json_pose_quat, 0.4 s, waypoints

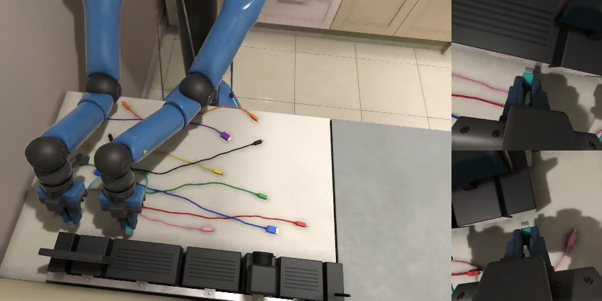R 727 -202 79, 42 -1 -91, -3 -100 0, 15. L 724 -53 78, 42 2 -91, 5 -100 0, 15. Base. Camera 848 189 888, -41 -1 -91, -11 99 3
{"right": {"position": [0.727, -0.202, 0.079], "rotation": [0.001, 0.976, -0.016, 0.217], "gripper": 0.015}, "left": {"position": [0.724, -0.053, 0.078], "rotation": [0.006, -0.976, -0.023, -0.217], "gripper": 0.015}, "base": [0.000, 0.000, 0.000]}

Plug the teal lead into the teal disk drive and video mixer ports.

{"right": {"position": [0.727, -0.203, 0.042], "rotation": [-0.004, 0.976, 0.002, 0.218], "gripper": 0.000}, "left": {"position": [0.724, -0.061, 0.040], "rotation": [-0.001, -0.976, -0.004, -0.220], "gripper": 0.000}}
